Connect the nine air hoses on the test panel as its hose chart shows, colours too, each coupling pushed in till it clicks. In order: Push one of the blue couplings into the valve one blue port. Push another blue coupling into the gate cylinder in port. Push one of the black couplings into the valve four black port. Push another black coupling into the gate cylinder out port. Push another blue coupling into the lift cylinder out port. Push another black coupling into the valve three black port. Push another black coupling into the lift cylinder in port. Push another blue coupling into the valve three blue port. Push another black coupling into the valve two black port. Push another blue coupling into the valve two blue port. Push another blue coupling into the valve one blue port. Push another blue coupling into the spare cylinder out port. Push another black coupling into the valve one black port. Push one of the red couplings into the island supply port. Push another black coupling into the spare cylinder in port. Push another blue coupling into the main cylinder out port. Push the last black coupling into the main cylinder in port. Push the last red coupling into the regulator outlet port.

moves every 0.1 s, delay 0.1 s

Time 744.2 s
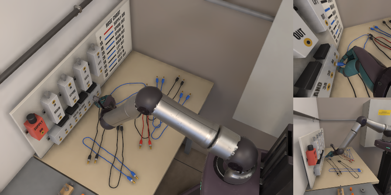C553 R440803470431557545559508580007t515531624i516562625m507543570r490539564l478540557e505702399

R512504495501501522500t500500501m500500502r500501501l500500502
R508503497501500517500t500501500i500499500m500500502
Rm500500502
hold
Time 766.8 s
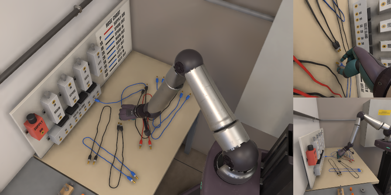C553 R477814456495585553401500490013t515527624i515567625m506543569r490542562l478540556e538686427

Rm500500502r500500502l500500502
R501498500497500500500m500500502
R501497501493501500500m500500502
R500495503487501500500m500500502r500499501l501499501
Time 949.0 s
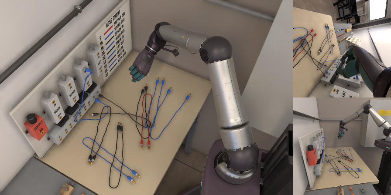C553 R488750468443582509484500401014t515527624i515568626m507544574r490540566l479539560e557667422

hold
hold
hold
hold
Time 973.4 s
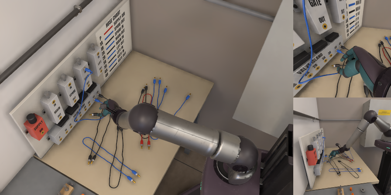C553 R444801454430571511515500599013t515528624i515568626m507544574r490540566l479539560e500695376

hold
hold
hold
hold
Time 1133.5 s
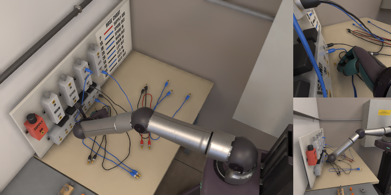C553 R438815462469573561589500546002t517534624i517557625m506544565r490541558l478541552e500730397

R505484497500484500500t499514496i501488496m500501498l500501499
R506478496500479500500t500508497i501492497r500501499
R507476495500477500500t501510497i501490496r500502499
R508476495500476500500t502511497i502488496
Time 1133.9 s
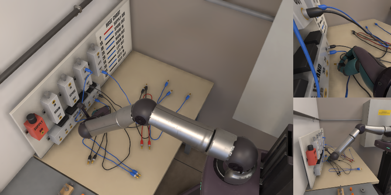C553 R438811461459573555580500559003t515534624i516558625m506545563r490542556l478542551e501718398

R507477497500475499500t501510497i501490497e511451497
R505480498500476500500t502512496i502489496
R503484501500478500500t501507498i501494498
R501488502499483500500m500500501r500500501
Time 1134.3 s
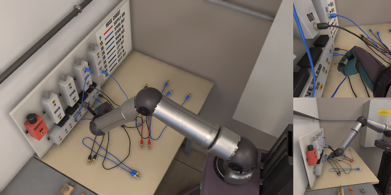C553 R439804460447573543562500578003t516534624i516558625m506545562r490543556l478542551e504702398

R499492504499488500500l501500501
R498495504499492500500m500499501
R498497503500496500500
hold
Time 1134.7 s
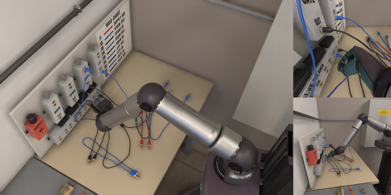C553 R439802461441573535551500586003t516534624i516558625m506545564r490543557l478542552e507697399

R500499500
hold
hold
hold
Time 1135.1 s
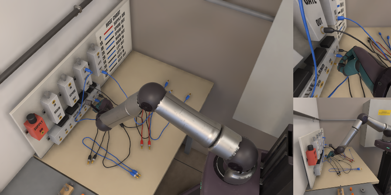C553 R438802461441573535551500586003t516534624i516558625m507544564r490543557l478542552e507697399

hold
hold
hold
hold
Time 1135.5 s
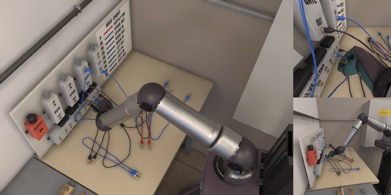C553 R438802461441573535551500586003t516534624i516558625m507544564r490543557l478542552e507697399

hold
hold
hold
hold
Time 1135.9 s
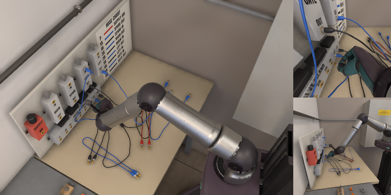C553 R438802461441573535551500586003t516534624i516558625m507544564r490543557l478542552e507697399

hold
hold
hold
hold
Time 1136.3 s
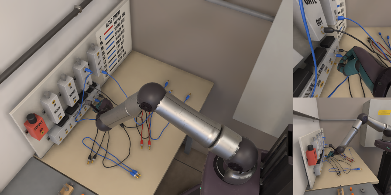C553 R438802461441573535551500586003t516534624i516558625m507544564r490543557l478542552e507697399

hold
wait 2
R499499501501500502500
R497499502502501503500
R495500503502501504500
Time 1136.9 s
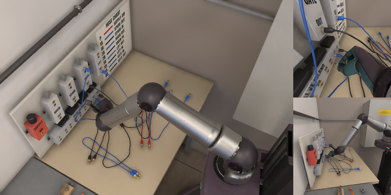C553 R438802461441573535551500586003t516534624i516558625m507544564r490543557l478542552e507697399

R495500503
R496499503501501502500
hold
R500499500
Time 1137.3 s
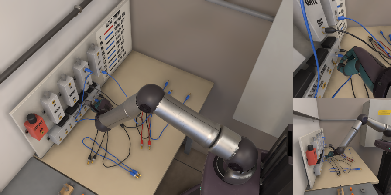C553 R436802462439570537552500586003t516534624i516558625m507544564r490543557l478542552e506698398

Rt502508498i501493498
hold
hold
hold
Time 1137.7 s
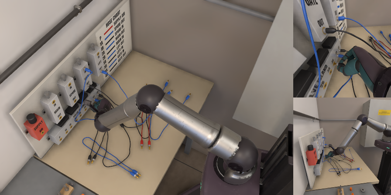C553 R436802462439570537552500585003t517534624i516558625m507544564r490543557l478542552e506699398

hold
hold
hold
hold
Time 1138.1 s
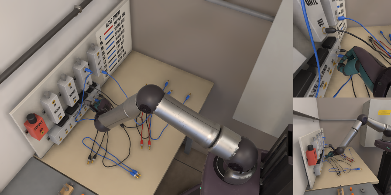C553 R436802462439570537552500585003t517534624i516559625m507544564r490543557l478542552e506699398

R499500501t500507498i501491497
R498500501t500508498
R497500501500501500500l500500499
Rm500501499r500500499
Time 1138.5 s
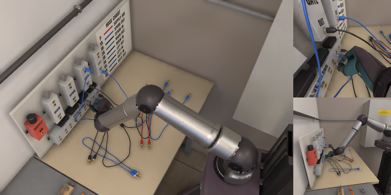C553 R435802462439570537552500585003t517534625i516558625m507544564r490543557l478542552e506699398

R499499500500502500500
R499499500t501511497i502489497
Rt501513496i502488496
R498499501500501500500t501514495i502486494
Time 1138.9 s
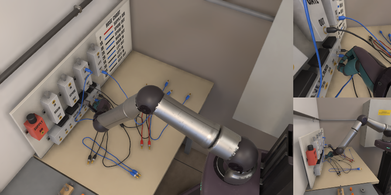C553 R435802462440570538554500584003t516534625i516558626m507545563r490543556l478542551e505700398

R498499501500502501500t502516494i503484493
R498499501500503501500t502518494i503482493
R498499501t502519493i503482493
R497500501501503500500
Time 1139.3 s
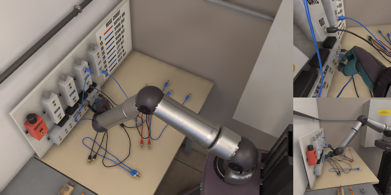C553 R435802462440570539555500583002t516534624i516558625m507545563r490543556l478542551e505700398

hold
R497500502
R497499502
R497499502
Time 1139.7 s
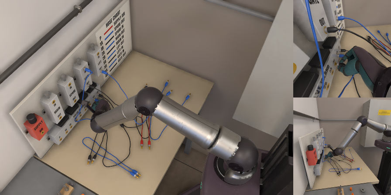C553 R434802462442570541557499582002t515535624i516558625m507545563r490543556l478542551e505702398

R497499502
hold
Rt504518494
hold
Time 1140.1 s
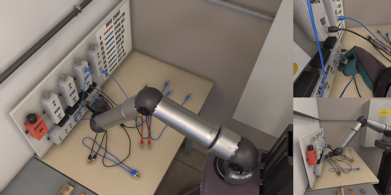C553 R434802462442570541557499582002t515535624i516558625m507545563r490543556l478542551e504702398

hold
hold
hold
hold
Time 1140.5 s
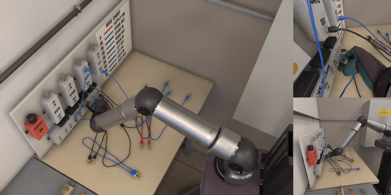C553 R434802462442570541557499582002t516535624i516558625m507545563r490543556l478542551e504702398

R500499501t503514496i502486495
R502500500500500502500t501505499i501495499
R505501499501501508500t500499500i500501500
R508503497501501516500t500497500i500503500
R513504495502502522500t500497500
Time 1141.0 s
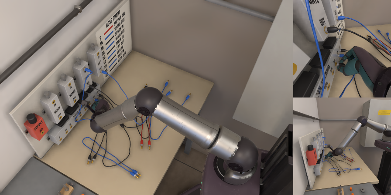C553 R434802462440569541557500582004t515534625i516559626m507545563r490543556l478542551e504702398

R516505493502502525500
R515505493503503526500
R512505494502503524500
R508504496502502518500
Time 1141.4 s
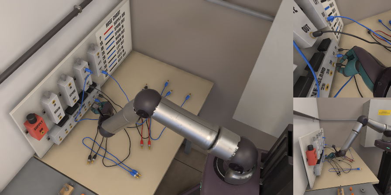C553 R437803461427552544558512581008t515531625i516561625m507545563r490543556l478542551e503702395

R505501498501501511500i499501500m500500501
Rm500501503r500499502l500499501
Ri500502500m500499506r500498506l501498505
R501500499i500501500m500498508r500498504l500498504
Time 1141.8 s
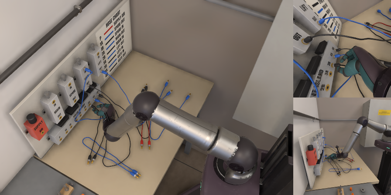C553 R439803460420539546557520580008t515531625i515562625m507546564r490543556l478542551e502703395

Rr500497504l501499506
Rm500501503r500498503
Rm500500502r500499503l501500504
Rm499500502l500500502
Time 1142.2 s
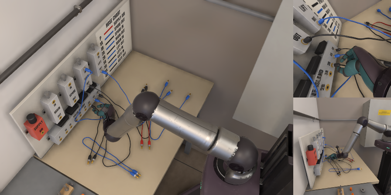C553 R439804460420539546556520580008t515531625i515563625m507544571r490539562l479539558e502704395

Rr500500502
Rm500500502r500501501
Rr500501501
Rt499504500i500496500m500500501r500501501
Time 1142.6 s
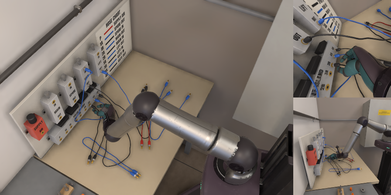C553 R439804460420539546556520580008t515531625i515563626m506544573r490539565l479539560e502704395

Rt499505500i500495500
R500500499t500505500i501495500
Rt500505500i501494500
Rt500505500i500495500
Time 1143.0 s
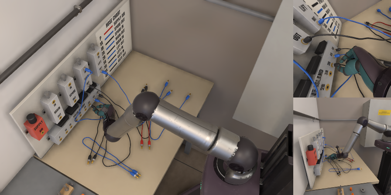C553 R439804460420539546556520580002t515535625i516559626m506544574r490540566l479539560e502704395

R500499499t500499500i500494500
Rt501507498i501493498m500500499
Rt501514496i502487495m500500497r500500498l500500498
Rt502520493i503482492r500500497
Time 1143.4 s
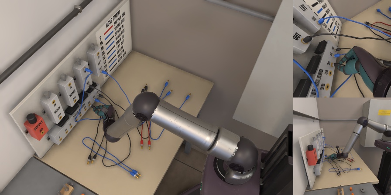C553 R439804460420539546557520580000t515536625i516555626m506544574r490540566l479539560e502704394

Rt502520493i503480492m500500497l501500497
R499498501i504480492m500500497r500500497
R497498502t502519493m500500497r500500497l501501498
R495497503m500500497l500500498
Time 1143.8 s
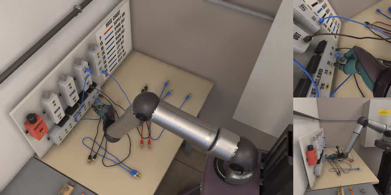C553 R439804460420539546557520580000t515539624i520554626m506544570r491540562l479540557e502704394

R494498503m500500497r500500497l500500498
R493497504
R491497505m500500497r499501497l500501498
R489496506
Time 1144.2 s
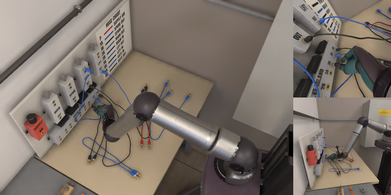C553 R438803460421539547557520580000t512539624i516554626m506544567r491540559l479540554e502704394

R488497506m500500497l500501498
R487497506
R487497505m500501498r500501499l500501498
hold
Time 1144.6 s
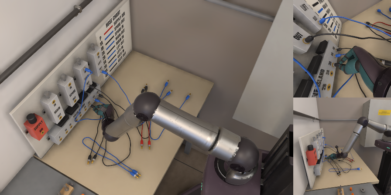C553 R437803461421539547557520580000t511540624i516555626m506544564r490541557l478541552e502704395

hold
Rr500502499
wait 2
R496499501t505516494i503481492m500500501
R501500500500499501500t505507497i502490496m500500502r500499502l501499503
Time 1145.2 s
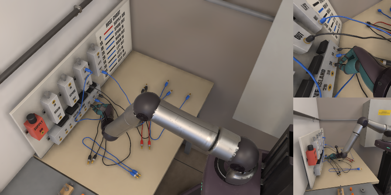C553 R437803461421539547557520579000t511540624i516555626m506545563r490543556l478542551e502705395

R503500499t504494500i500503499m500499507r500498507l501497505
R504499498t503488500i499510499m500499509r500498506l500499506
R507496495497501497500t503487501i499511500l500499503
R513493492495503493500i499509500m500500505r500500502l500500502
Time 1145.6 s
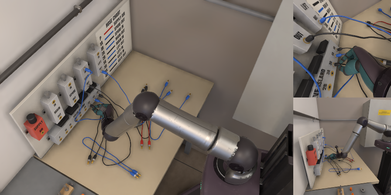C553 R437803461420539546556521580001t514535624i516559625m506544569r490541561l479540555e502704395

R519489489491505488500t501497500i500503500m500500502r500500502l500500502
R524488486489506485500r500500502
R527488483487507483500t500501500i500499500r500500502l500500502
R530490481486507481500
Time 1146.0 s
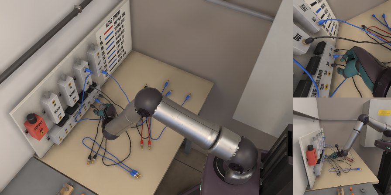C553 R442801458427550546562520576013t515527624i515567625m506544574r490541564l478540558e505697395

R531491481485507481500r500499501
R532493481485507480500r500499501l501499501
R532496482485507480500
R531498482485507480500
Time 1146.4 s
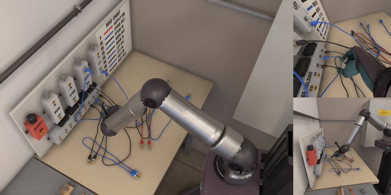C553 R451799452442569543571518568012t515528624i515566625m506544574r490540565l478539560e510688397

R530500483485507481500
R529503484485508481500
R527504485485508481500
R525506487485508481500
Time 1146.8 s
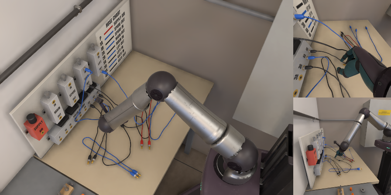C553 R461800447461585535579512560012t515528624i515566625m506544574r490540566l479539560e514685401

R521507488486507481500
R518508491487506483500
R514509492490504487500
R511508494493503491500
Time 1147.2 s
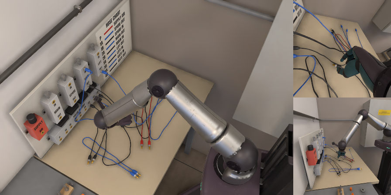C553 R469802443481595524585504553012t515528624i515566625m506544574r490540566l479539560e515688406

R508506496
hold
R502501500499501499500
R501500500
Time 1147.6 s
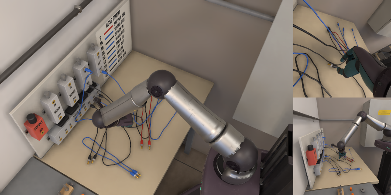C553 R472804441489598518586500551012t515528624i515566625m506544574r490540566l479539560e515690407

hold
hold
R503507494500498500500
R504515488500495500500
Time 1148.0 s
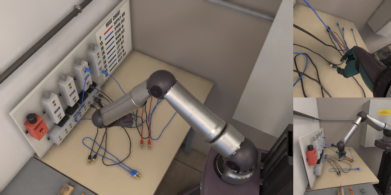C553 R472805441490598518587500550012t515528624i515566625m506544574r490540566l479539560e515691407

R505523485500493500500
R504526486500493500500
R503522490500494500500
R502516494
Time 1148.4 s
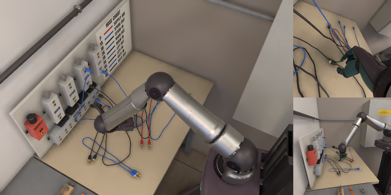C553 R473810438489598517584500555012t515528624i515566625m506544574r490540566l479539560e513693407

R499509501
R497504506
R494501510
R493500512
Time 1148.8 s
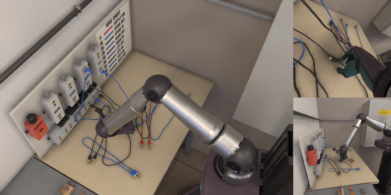C553 R473815437488598517582500557012t515528624i515566625m506544574r490540566l479539560e512695406

R493500513
R493500513
R494500512
R494500510
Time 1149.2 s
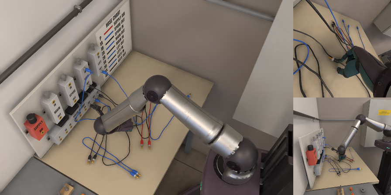C553 R470815440489598517582500557012t515528624i515566625m506544574r490540566l479539560e511698408

R496500507
R497500505
Ri499500500
hold
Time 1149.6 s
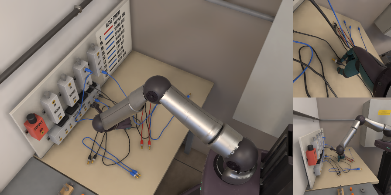C553 R469815443489598517582500557012t515528624i515566625m506544574r490540566l479539560e511699408

hold
hold
R501500500
hold
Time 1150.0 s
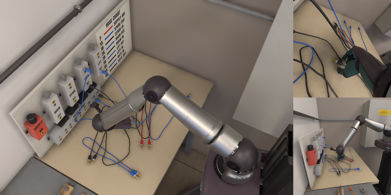C553 R468815443488598517582500557012t515528624i515566625m506544574r490540566l479539560e511699408

Ri500499500
hold
hold
hold
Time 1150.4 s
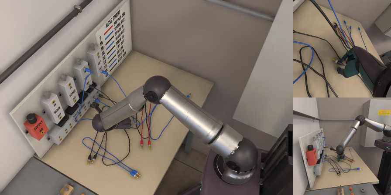C553 R468815444488598517582500557012t515528624i515566625m506544574r490540566l479539560e511699409

hold
hold
R502500502500503500500
R502500503500506500500
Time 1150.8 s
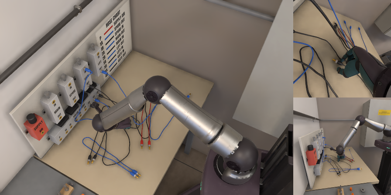C553 R468815444488598517582500557012t515528624i515565625m506544574r490540566l479539560e511699409

R501500506
R499500507501504500500
hold
Rt501500501
